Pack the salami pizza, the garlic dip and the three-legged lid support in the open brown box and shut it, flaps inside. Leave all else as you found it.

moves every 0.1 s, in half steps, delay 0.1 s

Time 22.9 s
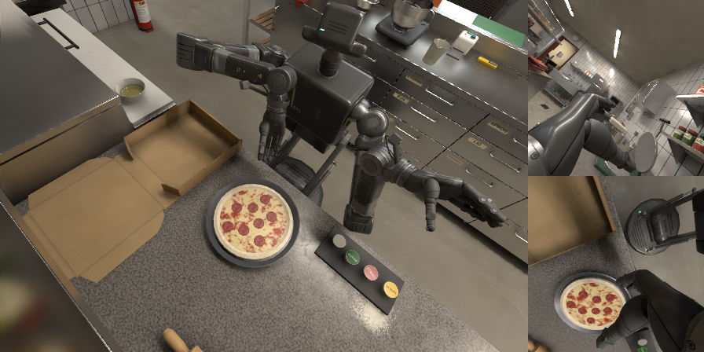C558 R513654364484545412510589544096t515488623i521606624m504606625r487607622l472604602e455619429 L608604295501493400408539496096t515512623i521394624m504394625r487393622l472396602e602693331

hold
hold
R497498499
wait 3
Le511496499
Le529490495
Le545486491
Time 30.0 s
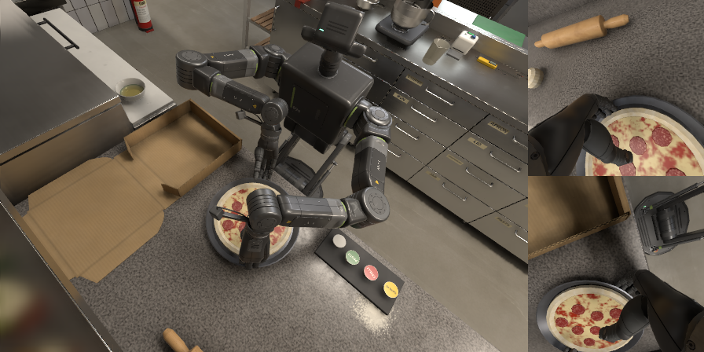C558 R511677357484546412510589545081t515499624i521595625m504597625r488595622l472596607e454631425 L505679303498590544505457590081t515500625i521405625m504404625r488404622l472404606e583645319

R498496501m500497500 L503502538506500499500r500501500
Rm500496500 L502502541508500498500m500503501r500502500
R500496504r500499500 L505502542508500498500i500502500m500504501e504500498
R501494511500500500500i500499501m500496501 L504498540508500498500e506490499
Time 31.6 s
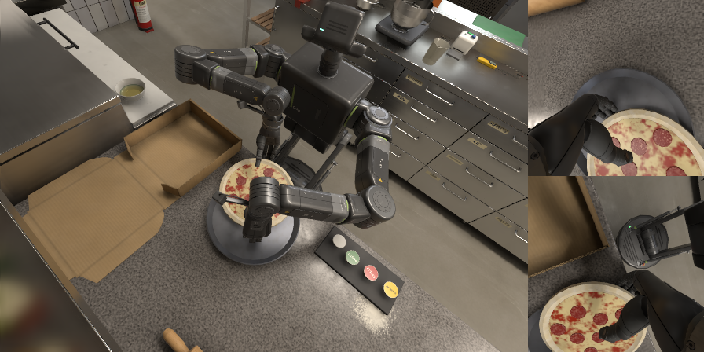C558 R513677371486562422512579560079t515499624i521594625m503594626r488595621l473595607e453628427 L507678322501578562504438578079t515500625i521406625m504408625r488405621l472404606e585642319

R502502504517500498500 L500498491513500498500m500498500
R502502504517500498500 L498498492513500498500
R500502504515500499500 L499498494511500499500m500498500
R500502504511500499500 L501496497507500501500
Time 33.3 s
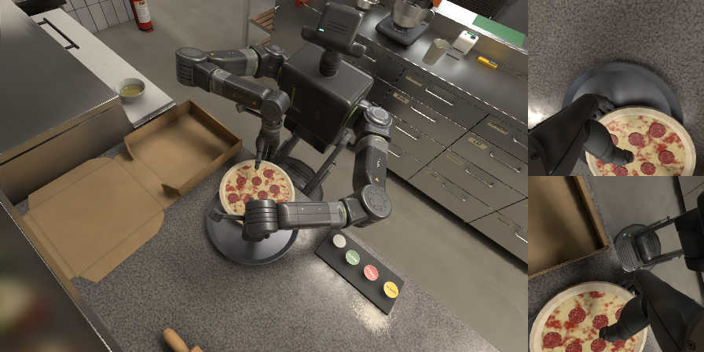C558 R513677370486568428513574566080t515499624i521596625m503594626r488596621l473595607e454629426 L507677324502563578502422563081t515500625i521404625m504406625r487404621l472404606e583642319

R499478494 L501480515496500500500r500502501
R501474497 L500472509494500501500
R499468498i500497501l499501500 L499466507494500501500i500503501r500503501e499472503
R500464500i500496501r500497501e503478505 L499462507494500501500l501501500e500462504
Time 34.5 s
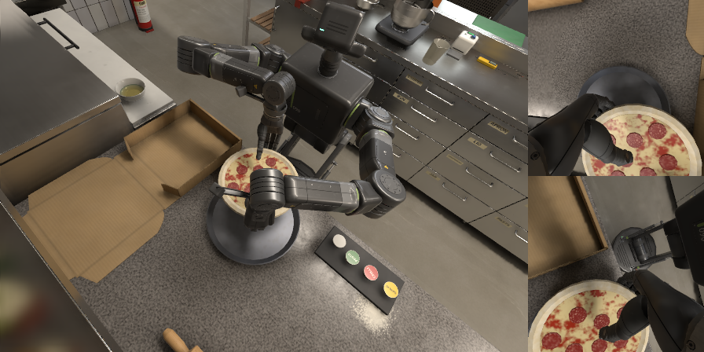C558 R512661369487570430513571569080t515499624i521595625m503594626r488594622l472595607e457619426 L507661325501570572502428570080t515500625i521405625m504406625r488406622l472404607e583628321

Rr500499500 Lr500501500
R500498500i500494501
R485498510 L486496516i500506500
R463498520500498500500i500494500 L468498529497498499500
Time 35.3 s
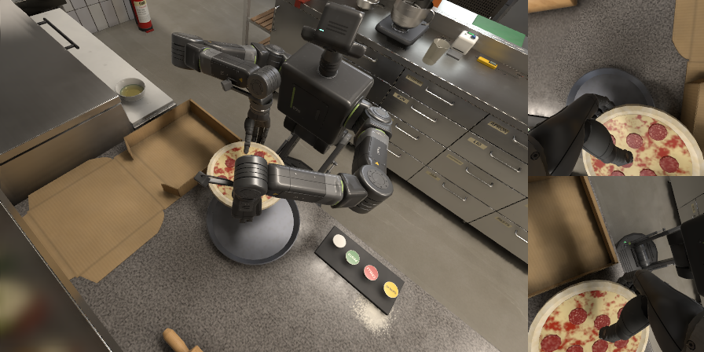C558 R500661376488571431510570571079t515499624i521593625m503594626r488594622l472595607e451622435 L497661332500571570500430571079t515500625i521407625m504406625r488405621l472404607e576627324

R415500549506494499500r499500500l500501500 L423500560496494500500i500503501r500501501
R412498548506494499500i499496501r500500501 L423498560494494501500
R414500547504494500500r501500500 L425498559494494501500e425490555
R412500548504494500500 L425498559494494501500e428488562
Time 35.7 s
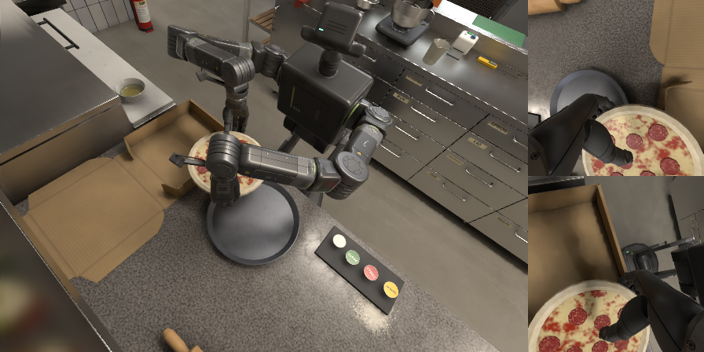C558 R483662386492574433508567574080t515499624i521595625m504594626r487595622l472596606e443627453 L482662342497574567497433574080t515500625i521406625m504406625r488404622l472404607e562626332

R415500549504494500500 L425498559496494502500i499504501r500502500e424494568
R415498549505496502500r500499500 L423498560496494502500e423498580
R417500548505494502500i500494502 L424500558496494500500e420502595
R416498546506494499500r500498500e500516569 L424500558494494501500i500505501r500502500e417498617
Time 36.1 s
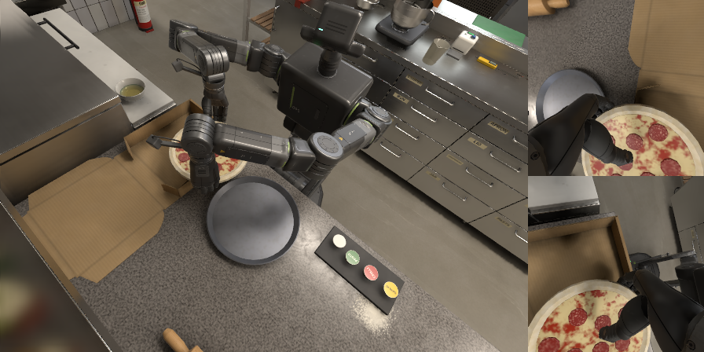C558 R467662396494576435505565576080t515499624i521595625m504594626r488595621l472596606e441632469 L467662353494576565494435576080t515500625i521405625m504406625r487405622l472404607e548625344

R414500547506494499500 L435500550494494501500
R417498545504494500500i500493501 L463494534496496502500
R445500534i500493501 Lr500502500
R476498514i500495500 Li500504500
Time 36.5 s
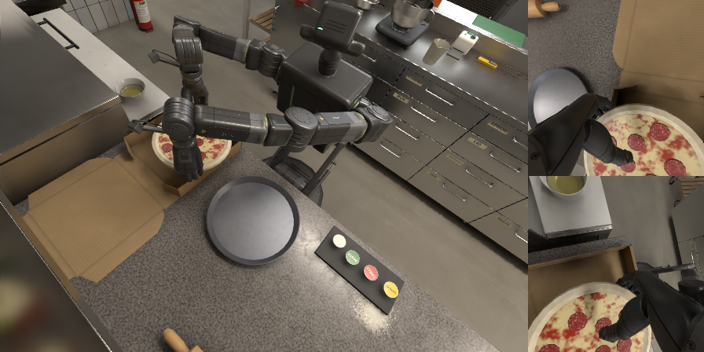C558 R450663405497578438502563578079t515499624i521592626m504594626r488594621l472596606e441635482 L455662361493578562492437577079t515501625i521407626m504406625r487406622l472405607e535625365

hold
Ri500500499
Ri500501499 Li500500499
Ri500502499r500500501 Li500499500
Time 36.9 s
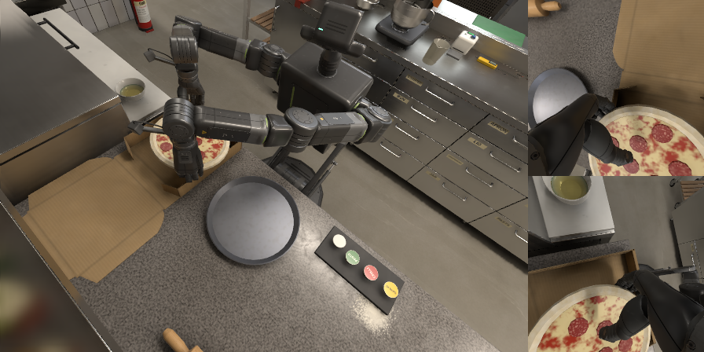C558 R448663405497578438501562578077t515499624i521590626m504594626r488594621l472596606e441636485 L456662360492578563492437577078t515500625i521409626m504406625r487406622l472405607e534625365

Ri500502500 Li500499500r500500499
Ri500502500 L505498502i500499500
Ri500502500
hold
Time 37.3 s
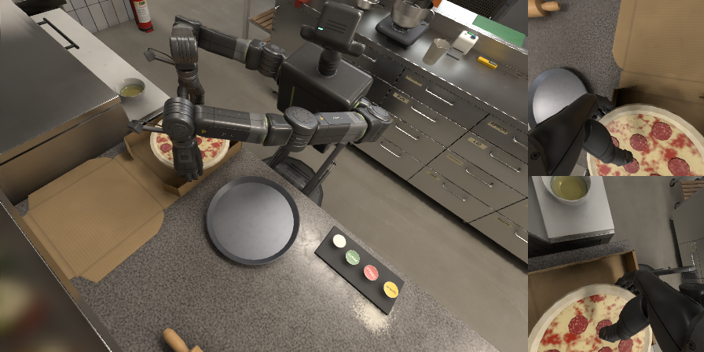C558 R448663406497578438501562578079t515499624i521593625m504594626r488596622l472596606e441636485 L455662361492578562492437577079t515500625i521407625m504406625r487406621l472405607e534625365

Ri500501500r500498499 Li500501500r500500501
Li500501500
Li500501500r500500501
Li500501500
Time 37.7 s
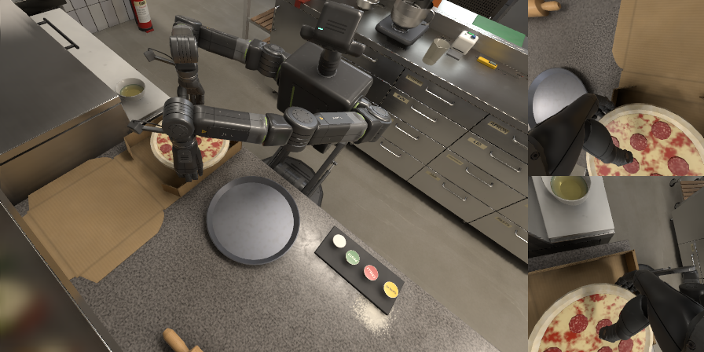C558 R448663406497578438501562578080t515499624i521595625m504594626r488595621l472596606e441636485 L455662361492578562492437577080t515500625i521405625m504406625r487405622l472405607e534625365

hold
R504496498
R504496494 Li500501501
R504496489
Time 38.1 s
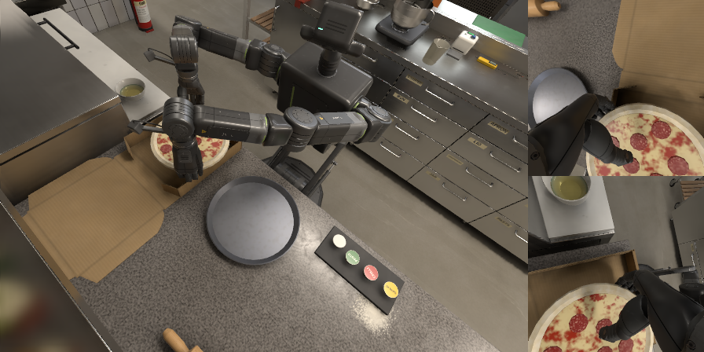C558 R448663405497578438501562578080t515499624i521595625m504594626r488595621l472596606e441636485 L455662361492578562492437577080t515500625i521405625m504406625r487405622l472405607e534625365

R505496487i500499500r500498501
R505496487 Li500504501
R505496491i500497501l500499501 Li500505501r500501500
Rr500496501 Li500506501r500502500
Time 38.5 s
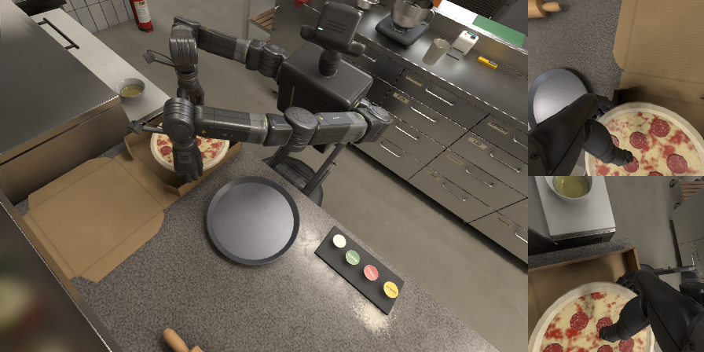C558 R448663403497579438501562579081t515499624i521597625m504594626r487597622l472597606e441636482 L456662360492578562492438578082t515500625i521402625m504405625r487404622l472405607e534625365

Ri499495501 Li500507501
Li500508501
Ri499495501r500496500l500499500 Li499509501
R506498495r500496500 L507498505r500503500 B500499500
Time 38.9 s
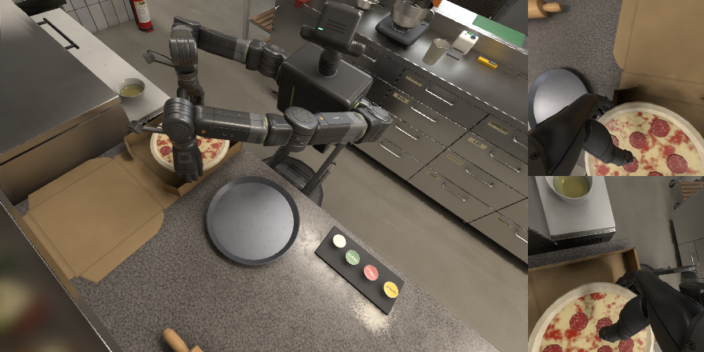C558 R449663403497579438501562579080t515499624i521595625m504594626r488596622l472595607e441636482 L456662360492578562492438578081t515500625i521403625m504406625r487404622l472405607e534625365

R509496491i500495501r500496500 L512498501i499508501 B500498499
R513496487500500500500i500496500l500501500 L516498497i500508501 B501495498
R516496483i500497500l500502499 L521498492503498501500 B501493496
R521498479500498500500 L524498490 B501491495
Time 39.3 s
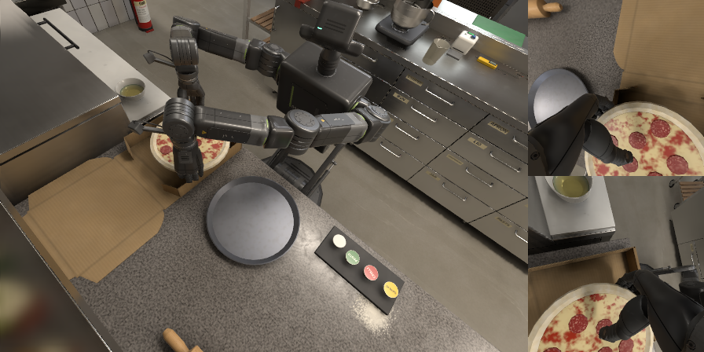C558 R449663403497579439501561579079t515499624i521593626m504594626r488594622l472595607e439635482 L456662360492578562492437578080t515500625i521406625m504406625r487406621l472405607e535624361

R524498477i500498500 L529498486500498500500r501501500 B501490495
R531496473498498501500i500498500 L536496482500498500500 B502488495
R532496470498498501500i500498500l500501500 L538496478 B502486494
R535496468e500488464 L541498475503498501500 B502485493
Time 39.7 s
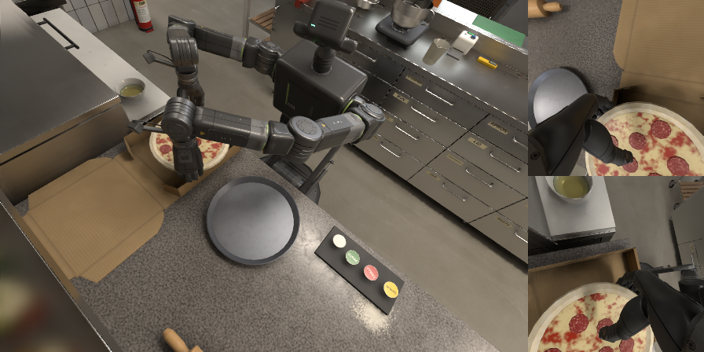C558 R448663403497579438501562579079t515499624i521593625m504594626r488595622l472597606e435635481 L456662360492578562492438578080t515500625i521406625m504406625r488406621l472405607e536624354

R535498468500496500500r500498500e499488464 L541498474500498500500r499500500 B502485492
R539496466i500499500l500498501e500488462 L543498475500496500500 B502484492
R539496463499496498500 L544496472 B502484492
R538496466 L544496472503498501500 B502484493
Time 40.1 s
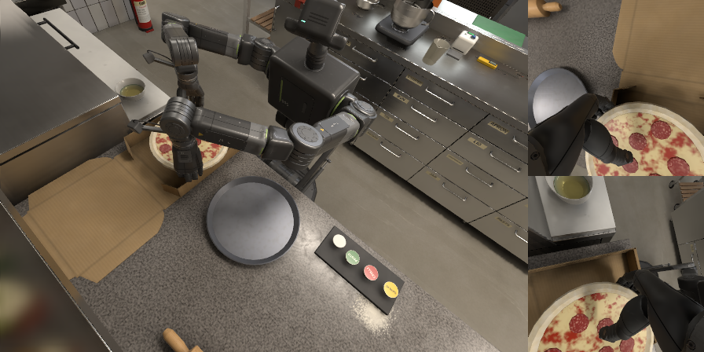C558 R448663404497579439501561579080t515499624i521594625m504594626r488595621l472597606e432633481 L455662360492578562492438578080t515500625i521407625m504406625r487406621l472405607e536624351

R538498465500496500500i500498501l500498501 L544498471502498499500r500499500 B502484492
R536496466l500497501 L543498474 B502485493
R534496467498498501500 L539498476500498500500 B502486493
R531496470497498499500 L535498477501498502500i499505501 B502487494
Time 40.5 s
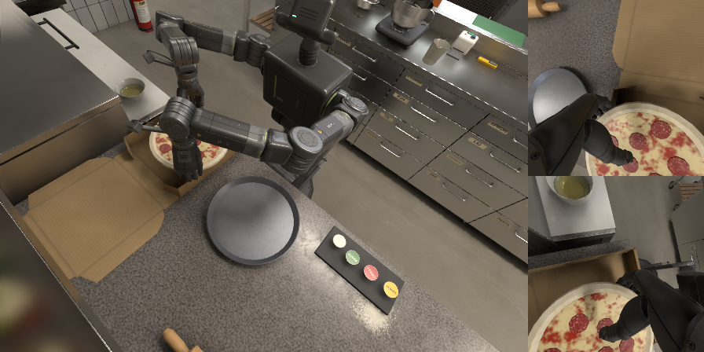C558 R448663404497579439501561579080t515499624i521594626m504594626r488595621l472597606e427631480 L455662361492578562492438578080t515500625i521406625m504406625r487405621l472405607e535624347

R529496474l501496502 L533498481501498502500 B502489494
R524496477l501497501 L529496486500498500500 B501490495
R521496481500498500500i500499500l501496502 L525496488 B501492496
R517496485l500497501 L520496490e515496491 B501494498
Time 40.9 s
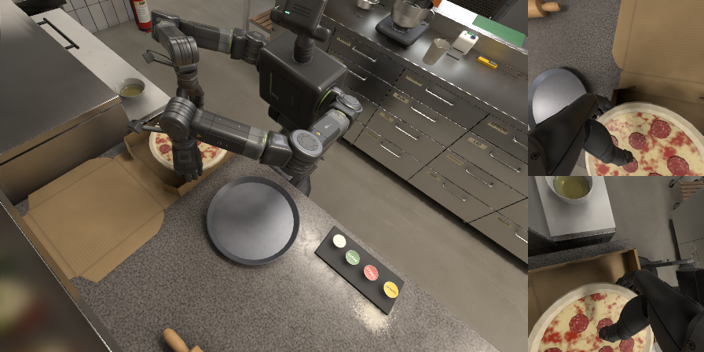C558 R448663404497579438501562579079t515499624i521594626m504594626r488595621l473596606e424631479 L455662360492578562492438578080t515500625i521405625m504406625r487405621l472405607e535625346

R511498491r500498501 L512496497i500506500e510492497 B501497498
R508498493 L508498498e502500499
Rl501495502 Le498502501
R503496498l501496502
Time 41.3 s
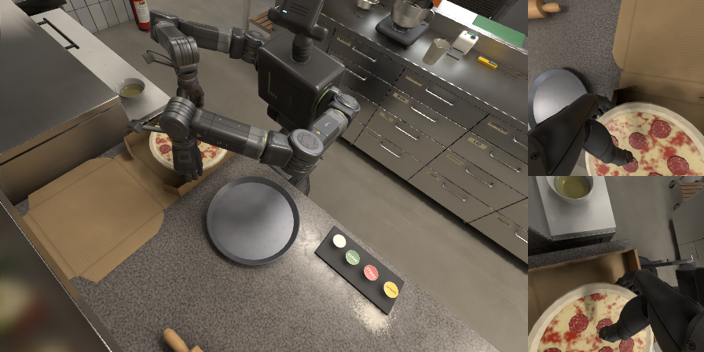C558 R448663403497579439501562579079t515499624i521594626m504594626r488594622l472595607e423631478 L455662360492578562492438578079t515500625i521407625m504406625r487405621l472405607e535624345

Rl501495502 Li500504501
Rl500498501
hold
Ri500501500l500499500
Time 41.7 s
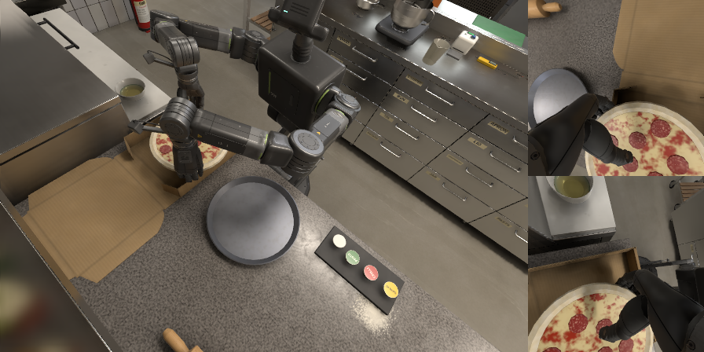C558 R448663403497579439501562579079t515499624i521594626m504594626r488594622l473594607e423630478 L456662360492578562492438578080t515500625i521405625m504406625r487405621l472405607e535624345

Rr500499499l500499500
hold
hold
R488496512r499500500l499501500 L480498521500498500500
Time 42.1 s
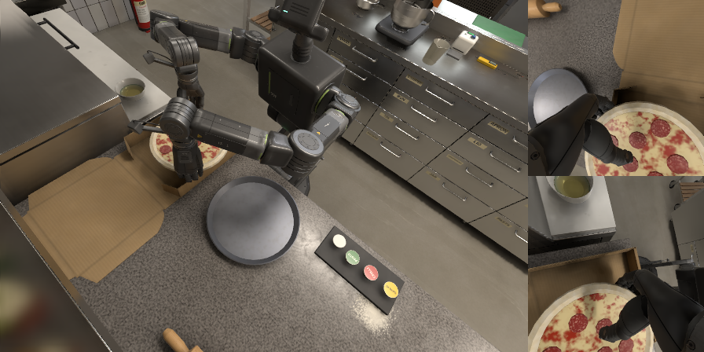C558 R448663403497579439501562579080t515499624i521595626m504594626r488594621l473593608e423630478 L456662360492578562492438578080t515500625i521406625m504406625r487405621l472405607e535624345

R474496523500500500500 L460498538498496501500
R465498531503498501500l499502499e497494542 L444502550497494502500
R466502530503498501500e500486539 L447506548494494501500
R480512517508500502500i500497500r500498501e501492513 L466516537490496499500
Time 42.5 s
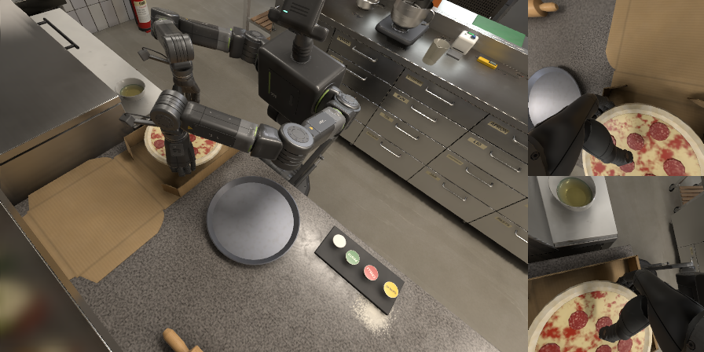C558 R443663408498580440500560580081t515499624i521597625m504594626r487596621l472596607e422631483 L448663366490579560490439579080t515500625i521405625m504406625r487404621l472405607e529624350

R494524501514500501500e501500486 L487526524486500499500r500502500
R503534489519500500500i500495501r501497501e504492467 L499534514481500500500r500502501
R503534486520500502500l500501499e505486466 L502536511481500500500
R503532489518502503500i500495501e505488466 L502534515483500499500r500503501
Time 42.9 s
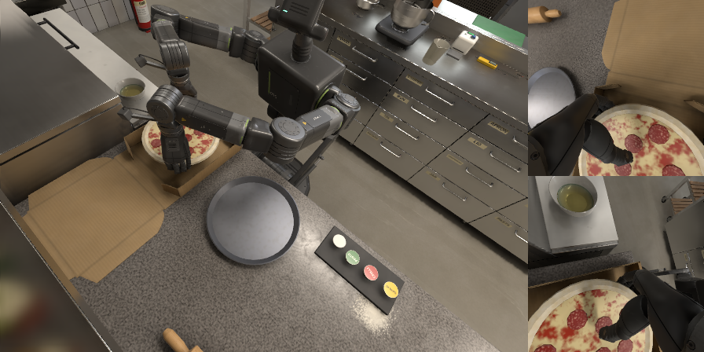C558 R441669409498585448499552585081t515499624i521597625m504594626r487596622l472595607e423629483 L444668369490585551489448585080t515500625i521405625m504406625r487404621l472404607e525624354

R503532493515502502500i500494501r501497500e504500467 L503534517486500499500
R503526493510502501500l499502499e502506476 L501528513488500500500i499507502
R503522493i499494501r500496500 L502524511r501504500
R503522493503500501500i499494501 L502524511496502500500
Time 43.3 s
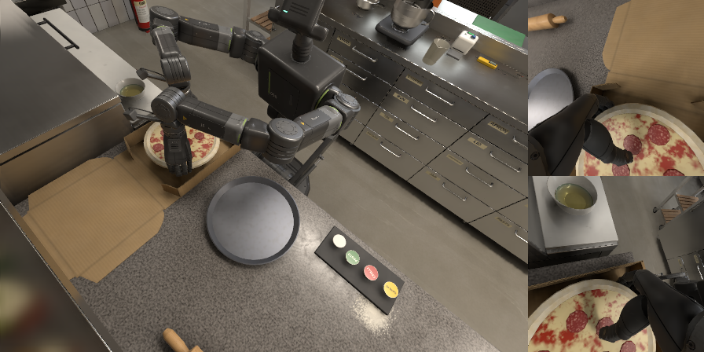C558 R441676409497590457499543590081t515499624i522596625m504594626r488595621l473596607e423629478 L444676369490590542488457589081t515500625i521404626m504406625r487404622l472404607e524626355

R504522495503500501500i499493501 L503524510i500509501
R503522493 L503522510497500499500r500504500
R503520493502502499500i499492501l498502499 L502522508
R504514495 L501514509i499508500
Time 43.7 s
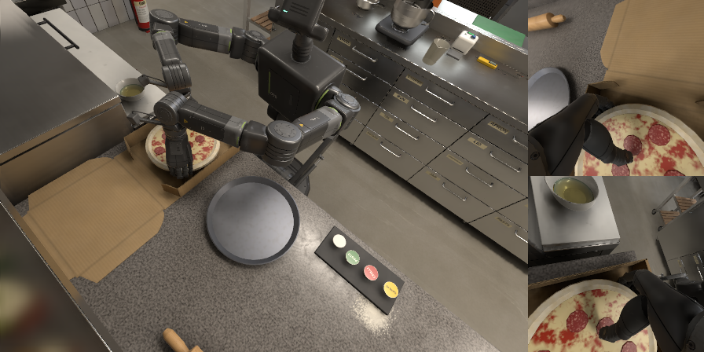C558 R441680408497591458498542591080t515499624i521596625m504594626r487595621l473596607e423630477 L445680370491591541488459590080t515500625i521405626m504406625r488405621l472405607e524627354

hold
Ri500492501
R502496496
Lr500503501
R502496496t500494500i500499502m500506500r500503500l500504498 Lt500506500i499500502m500494500r500497501l500495498
R503496498t500489499i500502502m500512500r501508501l500510495 L503496505t500511499i499497502m500489500r500491501l500492496
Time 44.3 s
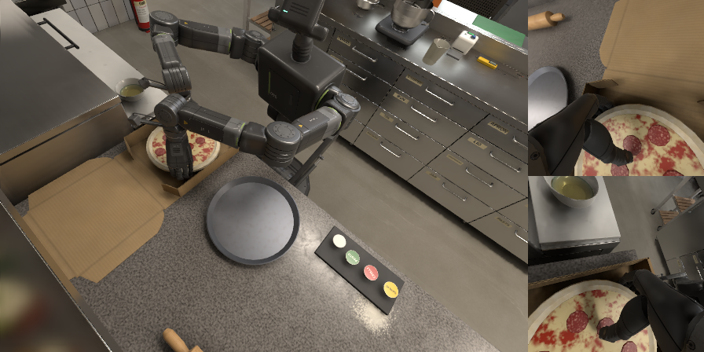C558 R441681408497591459499541591080t515499624i521594625m504594626r487595621l472595607e423631476 L444681370491591540488459590079t515500625i521407625m504406625r488405621l472405607e523628355

R503494501i500503501r500513500l500511494 L504496502t500510498i500496501m500489500r500492501
Rt500494499i500504499m501509499r500511500l499508496 L503494498i500496499r500493500l499494497
R502496503i499503499m501508499r500505499 Li500497498m500493499r500493499
R502496503i499503499m501506499r500500499 L502496496i500496499m500494499r500497499
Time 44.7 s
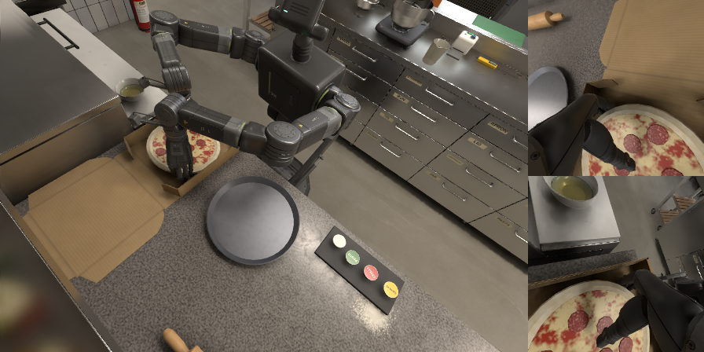C558 R441681409497591459499541591096t515489623i521602626m504603626r488607622l472604603e423631477 L445681370491591541488458590096t515511623i521398626m504397626r487395622l472397603e523628355

R502496503i500503499m500505499r500498500 L502496496i500495498m500495499
R502494503i500502499m500504499 L502494496r500502500
R502488503l500499500 L502488496r500501500
R502476503m500499500e504480502 L503476498i501497499m500499500
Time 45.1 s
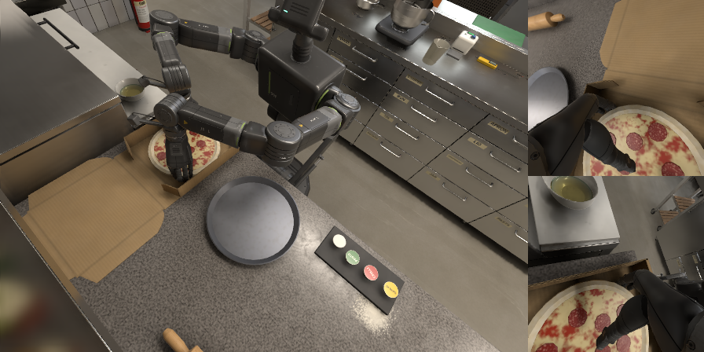C558 R441680409497591459499541591096t515488623i521604625m504609625r488607622l472605602e423631477 L444680369491591541488458590096t515512623i520397625m504391625r487393622l472395602e523628355

R504472502i501503499m500497500e505474501 L503472498m500502500
R503480501m500497501l501499501e504480502
Li500497499m500503500
R500500500501500502500i500502499
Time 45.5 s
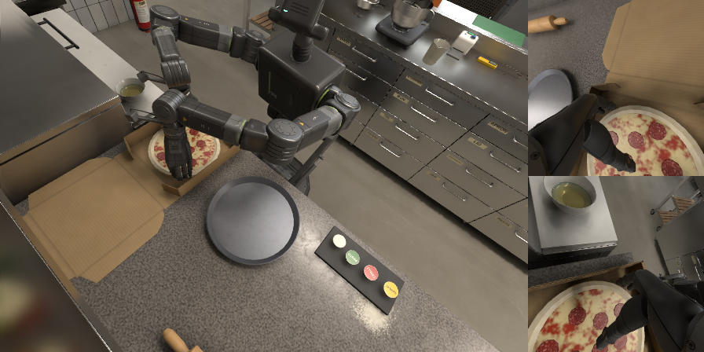C558 R442676410497591458499542591096t515488623i521604625m504607625r488607622l472604602e424627478 L444676369491591541488458590096t515512623i521397625m504392625r487393622l472395602e524626355

Rl499501500
Rl499501499
R505496501
L504496500
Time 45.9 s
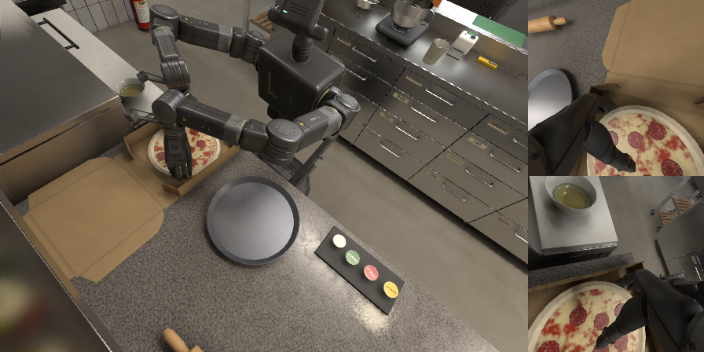C558 R441677410497591459499541591096t515487623i521602625m504607626r488607622l472603603e424627478 L444677369491591541488458590096t515512623i521395624m504394625r487393622l472395602e523627355

L506496499
hold
L504498500
hold
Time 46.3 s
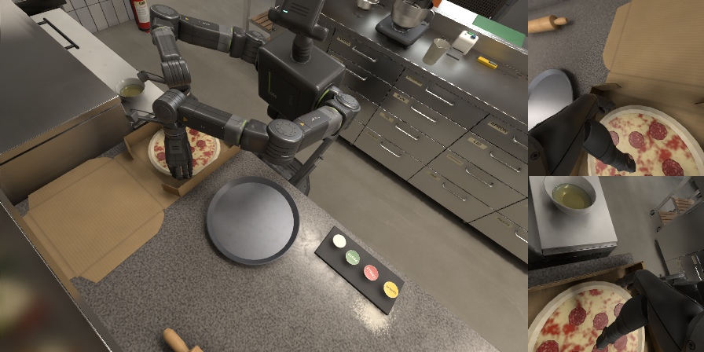C558 R441677410497591459499541591096t515488623i521601626m504607626r488607622l473601604e424627478 L445677369491591541488458590096t515512623i521395624m504394625r487393622l472395602e524626355

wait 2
R503494501 L503494501
R503482501e498514497 L504482502498500501500e499502503
R503466501498500501500e500516496 L504464502e500500507
R505452501e504508495 L504450502e498496513
R505442501e509492495 L504442500e499488517
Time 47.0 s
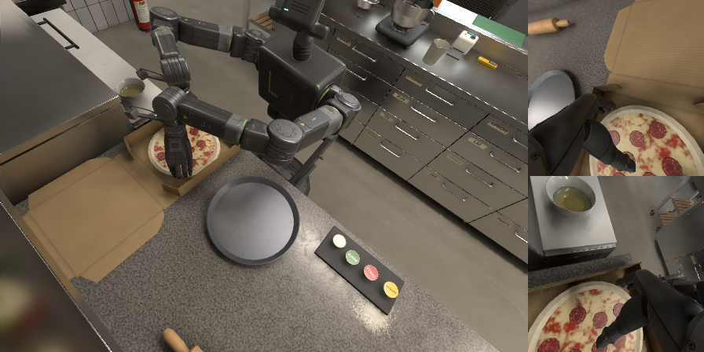C558 R441674410496591459499541591096t515488623i521601626m504607626r488607622l473601604e424629477 L445673369490591540488459590096t515512623i521395624m504394625r487393622l472395602e524626355

R504444500e510482494 L504444500e498482520
R502450499e510476497 L503450498e500478519
R502458499e509472499 L503458501e499476517
R502464499e508472502 L503464501e499478514
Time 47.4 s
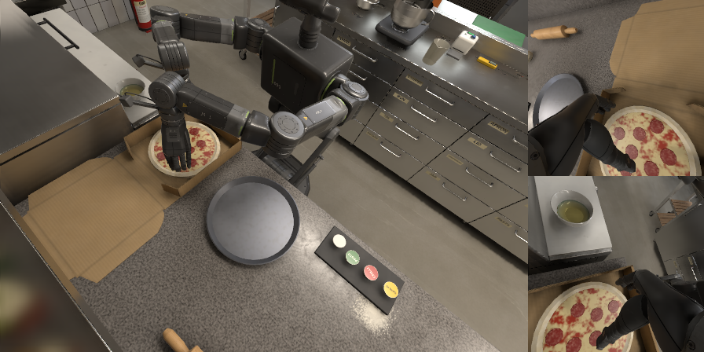C558 R442663410496591458499542591096t515488623i521602626m504607626r488607622l473601604e425626477 L445663369490591540488459590096t515512623i521395624m504394625r487393622l472395602e524623358

R503464501e508468502 L503464501e499478514
R503464501e508466502 L502466499e500478516
R503460501e508460502 L503460501e499474517
R504460500e508460502 L503460501e499474517
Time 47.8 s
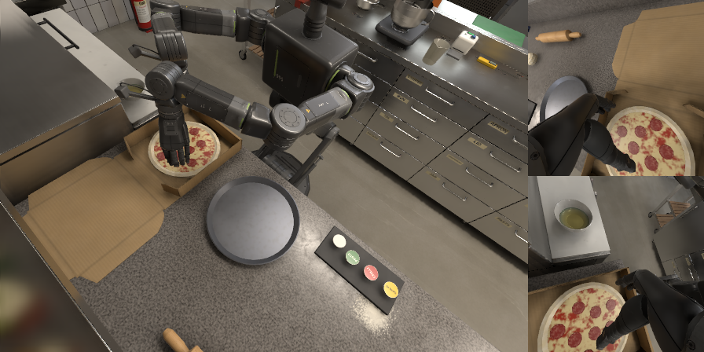C558 R441656410496591458499542591096t515488623i521602626m504607626r488607622l473601604e427619477 L445656369491591540488459590096t515512623i521395624m504394625r487393622l472395602e524618361

R503460501e508460502 L503458501e500474516
R502456499e507458500 L502458499e499472517
R502458499e507460500 L502460499e499474517
R502456499e507458500 L503458501e497476518
